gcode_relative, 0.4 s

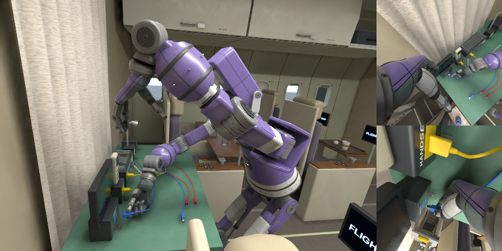R 614 116 49, 49 87 0, 0 0 -100, 0, tips 15 36 124, 16 58 125, 7 45 64, -10 42 56. L 568 191 416, -38 -2 -93, -85 40 34, 96, tips 15 12 123, 21 -106 124, 4 -106 125, -13 -107 122. Base. Camera 622 730 569, -31 -90 -29, -95 31 6

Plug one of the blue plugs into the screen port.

T1 G91 G1 X2.1 Y-1.3 Z-2.6 A0.0 B0.0 C0.0 S0.0
T1 M100 (middle) 0.0 1.0 -0.9
T1 M100 (ring) 0.0 1.8 -1.5
